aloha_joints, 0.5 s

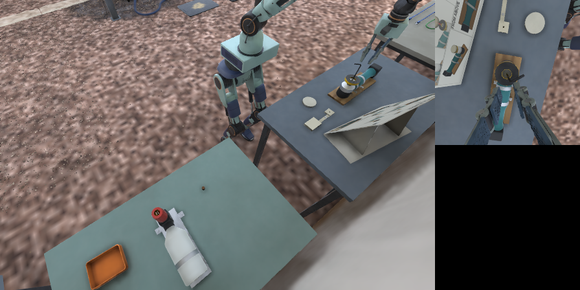R joints -19 40 29 72 -19 74 -68, 505 339 1071, -1 -1 -100, -91 -42 1, 26. Torso joints 386. Base. Camera 780 -755 1690, -43 29 -86, 59 81 -2
[-0.323, 0.690, 0.505, 1.250, -0.326, 1.291, -1.181, 0.19, 0.386, 0.000, 0.000, 0.000]

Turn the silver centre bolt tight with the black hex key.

[-0.167, 0.723, 0.753, 1.300, -0.485, 1.312, -2.277, 0.19, 0.386, 0.000, 0.000, 0.000]
